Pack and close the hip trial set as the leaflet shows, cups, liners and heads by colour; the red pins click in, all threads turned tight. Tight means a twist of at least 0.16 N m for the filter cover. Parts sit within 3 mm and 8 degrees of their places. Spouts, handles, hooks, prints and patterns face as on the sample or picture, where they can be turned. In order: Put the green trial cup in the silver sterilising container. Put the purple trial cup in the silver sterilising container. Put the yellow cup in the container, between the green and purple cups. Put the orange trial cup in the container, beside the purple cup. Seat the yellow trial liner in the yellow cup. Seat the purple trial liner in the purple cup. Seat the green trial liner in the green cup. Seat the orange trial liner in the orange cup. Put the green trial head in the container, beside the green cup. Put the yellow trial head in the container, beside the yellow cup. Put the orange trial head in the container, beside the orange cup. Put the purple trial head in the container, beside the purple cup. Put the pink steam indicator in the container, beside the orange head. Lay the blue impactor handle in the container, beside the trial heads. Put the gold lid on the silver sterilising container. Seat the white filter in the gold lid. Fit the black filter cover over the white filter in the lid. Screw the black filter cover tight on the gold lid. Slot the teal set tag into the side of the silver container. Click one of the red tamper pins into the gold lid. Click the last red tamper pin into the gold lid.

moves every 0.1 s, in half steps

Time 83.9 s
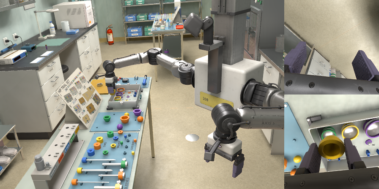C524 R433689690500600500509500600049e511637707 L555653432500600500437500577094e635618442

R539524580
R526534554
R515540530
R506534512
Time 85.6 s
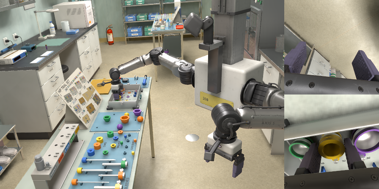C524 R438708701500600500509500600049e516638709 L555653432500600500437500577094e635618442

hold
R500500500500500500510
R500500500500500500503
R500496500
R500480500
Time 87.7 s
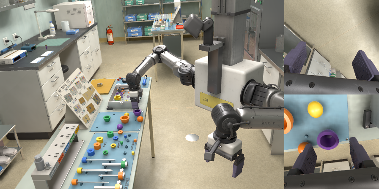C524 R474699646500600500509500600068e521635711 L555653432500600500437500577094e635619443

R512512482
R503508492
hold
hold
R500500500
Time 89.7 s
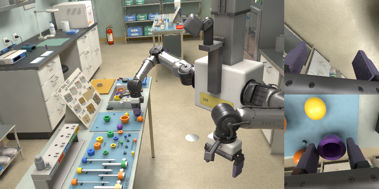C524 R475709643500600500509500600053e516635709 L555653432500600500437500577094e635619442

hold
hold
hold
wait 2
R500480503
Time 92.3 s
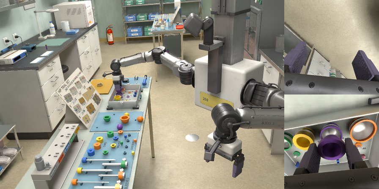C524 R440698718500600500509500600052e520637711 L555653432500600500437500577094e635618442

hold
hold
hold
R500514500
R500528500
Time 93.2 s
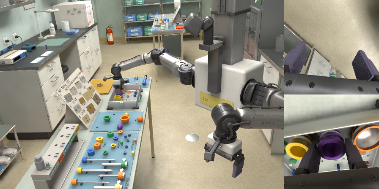C524 R440706718500600500509500600052e518638710 L555653432500600500437500577094e635618442

R500510500
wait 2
R500498500500500500510
R500498500500500500505
hold
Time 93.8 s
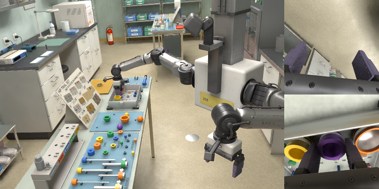C524 R440707718500600500509500600052e518638710 L555653432500600500437500577094e635618442

hold
hold
hold
R500498500500500500503
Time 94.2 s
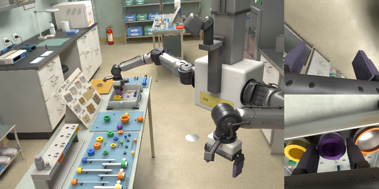C524 R440707718500600500509500600057e518638710 L555653432500600500437500577094e635618442

R500480500
R499460492
R496450461
R489452424
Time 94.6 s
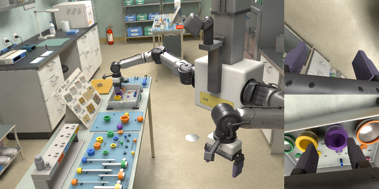C524 R439699713500600500509500600060e519637710 L555653432500600500437500577094e635618442

R486464399e492502497
R484478388
R484490382
R484498382
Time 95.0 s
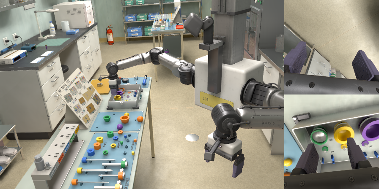C524 R436695690500600500509500600060e516637709 L555653432500600500437500577094e635618442

R484500382
R484500382
R485500384
R484502382
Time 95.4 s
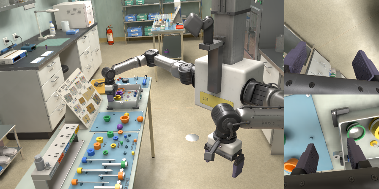C524 R432695666500600500509500600060e506638704 L555653432500600500437500577094e635618442

R484504382
R484506382
R485510391
R487516400
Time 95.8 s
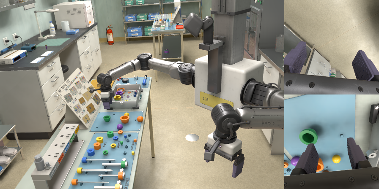C524 R429697643500600500509500600060e494641695 L555653432500600500437500577094e635618442

R490520420
R493522438
R496520461
R497514478
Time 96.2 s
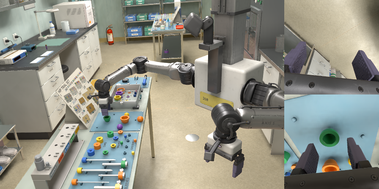C524 R428700631500600500509500600060e486644688 L555653432500600500437500577094e635618442

R497506490
hold
R500500500
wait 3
R500514500
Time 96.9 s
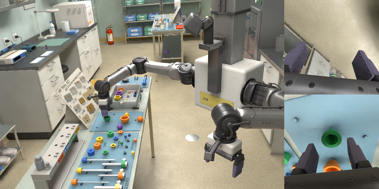C524 R427701630500600500509500600060e486645687 L555653432500600500437500577094e635618442

R500526500
R500534500
R500534500
R499528502
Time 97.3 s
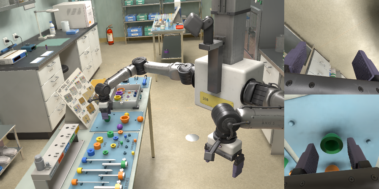C524 R427707630500600500509500600060e485646686 L555653432500600500437500577094e635618442

R499518502
R500508500
hold
hold
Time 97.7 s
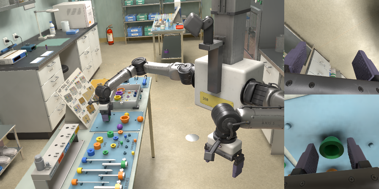C524 R427710630500600500509500600060e485646686 L555653432500600500437500577094e635618442

R500500500500500500475
hold
hold
hold
hold
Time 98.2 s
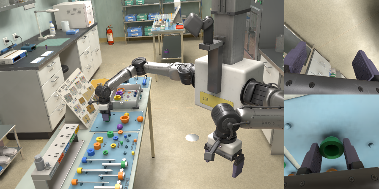C524 R427710630500600500509500600045e485646686 L555653432500600500437500577094e635618442

hold
hold
hold
R499480502
R499456507
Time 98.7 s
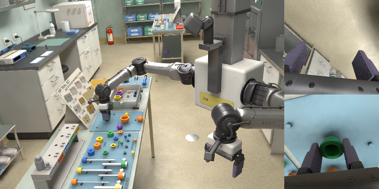C524 R427707630500600500509500600044e485646686 L555653432500600500437500577094e635618442

R504432527
R510424552
R515434581
R517454601
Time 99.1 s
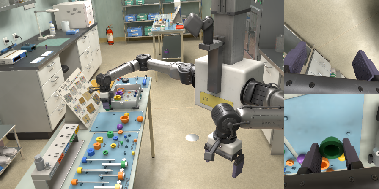C524 R429694643500600500509500600044e491642693 L555653432500600500437500577094e635618442

R520476610e562486554
R519488615e561492549
R520498616
R519502615
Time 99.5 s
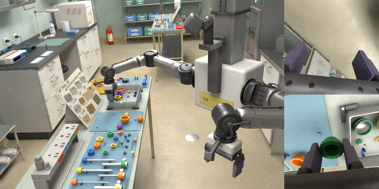C524 R434691666500600500509500600044e504639703 L555653432500600500437500577094e635618442

R520506610
R515508596
R510522567
R505536535
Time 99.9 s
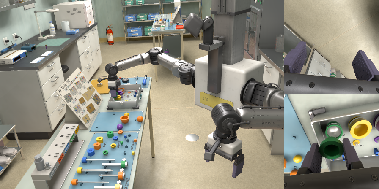C524 R436695683500600500509500600044e514637708 L555653432500600500437500577094e635618442

R501536511
R500526503
R500512500
hold
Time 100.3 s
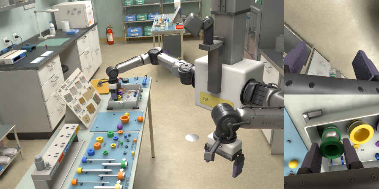C524 R437699684500600500509500600044e514637708 L555653432500600500437500577094e635618442

hold
R501514498
R501530498
R500538500e494510498
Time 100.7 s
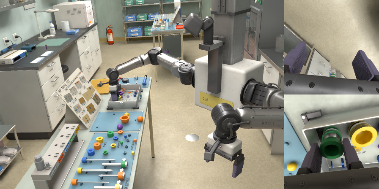C524 R437703684500600500509500600044e513637708 L555653432500600500437500577094e635618442

R500536500
R498526499
R500518500
hold
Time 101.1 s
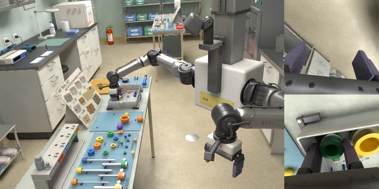C524 R437708684500600500509500600044e512639707 L555653432500600500437500577094e635618442

R502504501
hold
R500500500
R500500500500500500510
R500500500500500500504
R500500500
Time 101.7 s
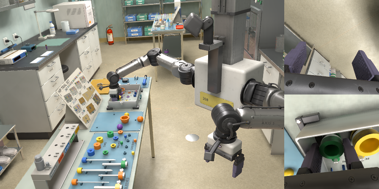C524 R437708684500600500509500600044e512639707 L555653432500600500437500577094e635618442

hold
hold
hold
R500496500
R500480500
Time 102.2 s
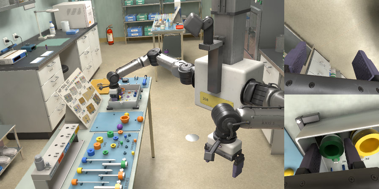C524 R437708684500600500509500600048e512638707 L555653432500600500437500577094e635618442

R500460497500500500524
R504440482
R511430463
R521440432
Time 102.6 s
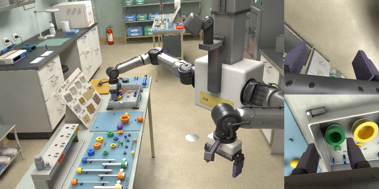C524 R438697681500600500509500600062e514637708 L555653432500600500437500577094e635618442

R528462410e494506498
R534482397
R533490394
R533498394
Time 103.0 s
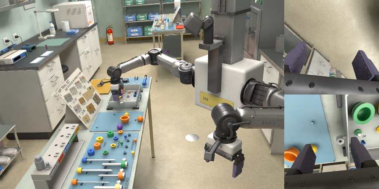C524 R444692661500600500509500600072e511638707 L555653432500600500437500577094e635618442

R532502395
R533508394
R533512394
R532516402
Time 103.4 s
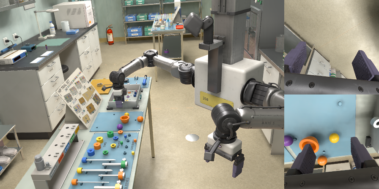C524 R450692642500600501509500600072e503639702 L555653432500600500437500577094e635618442

R526522416
R520526434
R516528451
R511524470
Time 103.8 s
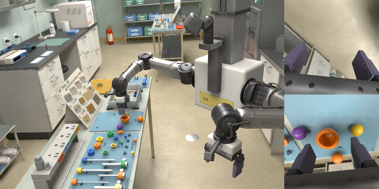C524 R455698625500600500509500600072e495641696 L555653432500600500437500577094e635618442

R507516482
R502508491
hold
hold
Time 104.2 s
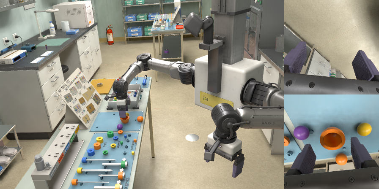C524 R456700622500600500509500600072e493642694 L555653432500600500437500577094e635618442

hold
hold
R502512501
R503526502
R503534502
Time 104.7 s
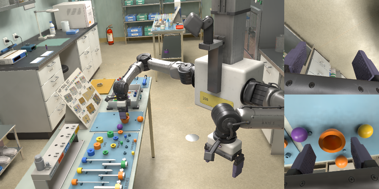C524 R456703623500600500509500600072e493642694 L555653432500600500437500577094e635618442

R502534501
R500526500
R500518500
hold
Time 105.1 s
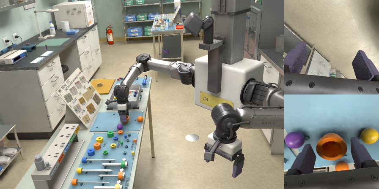C524 R456708623500600500509500600072e492643694 L555653432500600500437500577094e635618442

hold
R500500500
R500500500500500500475
hold
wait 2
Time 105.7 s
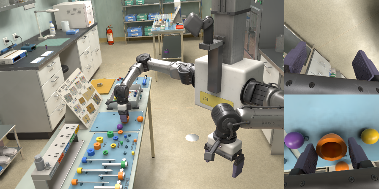C524 R456708623500600500509500600064e492643694 L555653432500600500437500577094e635618442

hold
hold
hold
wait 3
R499482502
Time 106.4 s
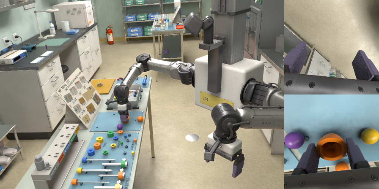C524 R456708623500600500509500600057e492643694 L555653432500600500437500577094e635618442

R499460507
R496436527
R493426553e540490537
R489436578
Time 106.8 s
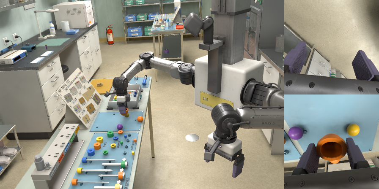C524 R456697628500600500509500600057e497640698 L555653432500600500437500577094e635618442

R487454597
R485472608
R484484613
R485494616
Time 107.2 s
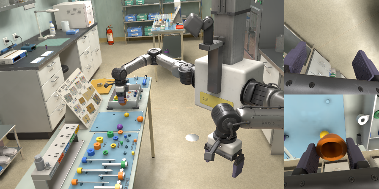C524 R453690652500600500509500600057e511637707 L555653432500600500437500577094e635618442

R483498614e559492529
R483500614e553496524
R484500613e540498517
R483500614e537494514
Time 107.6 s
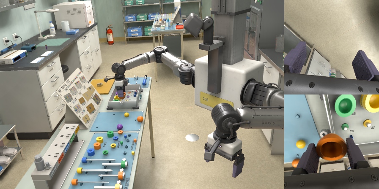C524 R449690676500600500509500600057e522636711 L555653432500600500437500577094e635618442

R483500614e530498511
R486500614e524502509
R484500613
R484500613
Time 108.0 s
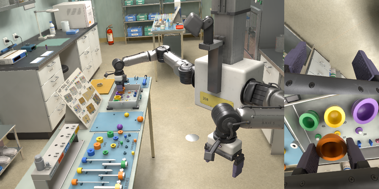C524 R446690699500600499509500600057e526636713 L555653432500600500437500577094e635618442

R483500614
R483502614
R483506612
R485510603
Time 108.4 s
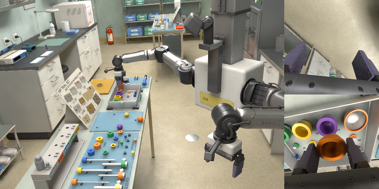C524 R443691723500600499509501600057e525636712 L555653432500600500437500577094e636618442

R485514593
R487522571
R491530547
R495530522
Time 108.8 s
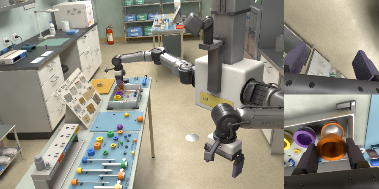C524 R442695735500600500509500600057e519638710 L555653432500600500437500577094e635618442

R498524506
hold
hold
R500500500
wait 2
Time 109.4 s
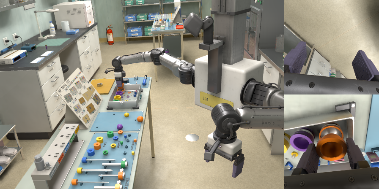C524 R441698736500600500509500600057e518639710 L555653432500600500437500577094e635618442

hold
R500514500
R500528500
R498536499
R498534499
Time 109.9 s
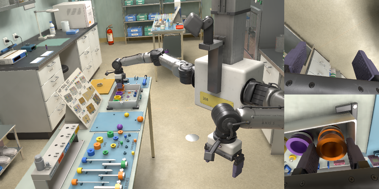C524 R441702736500600500509500600057e517640710 L555653432500600500437500577094e635618442

R498528499e496514499
R500520500
hold
hold
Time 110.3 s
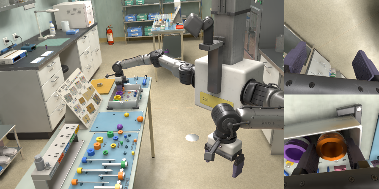C524 R441707736500600500509500600057e516642709 L555653432500600500437500577094e635618442

hold
R500500500500500500510
R500500500500500500504
R500498500
R498480499
R499462492500500500490
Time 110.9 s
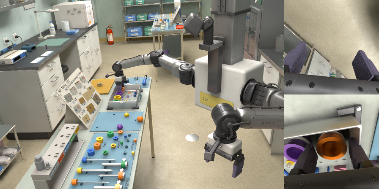C524 R441705736500600500509500600066e517642709 L555653432500600500437500577094e635618442

R494454462500496500472
R485456429502490501500
R480466403503488500500
R478478393501488498500
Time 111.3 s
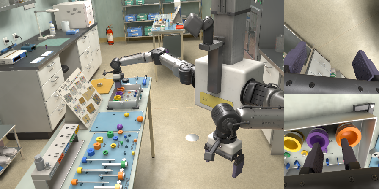C524 R439697724499600501504499600038e519638710 L555653432500600500437500577094e635618442

R476488389501486498500
R476492389500486500500
R477496387502486501500
R477498387502486501500e468510485
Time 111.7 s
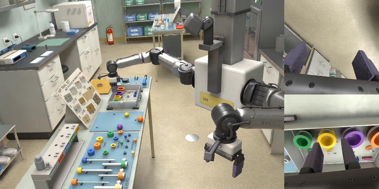C524 R434695701499600503494497600038e515638708 L555653432500600500437500577094e635618442

R477500387501486498500
R476500389501486498500
R476500389500484500500
R475500390502484501500
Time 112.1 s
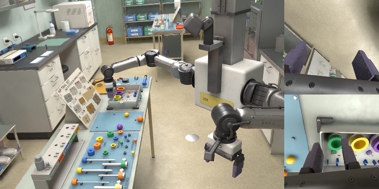C524 R429694678499600504483496599038e506640704 L555653432500600500437500577094e635618442

R475500390502484501500
R472500388502484501500
R470500389503482500500
R469500388503482500500
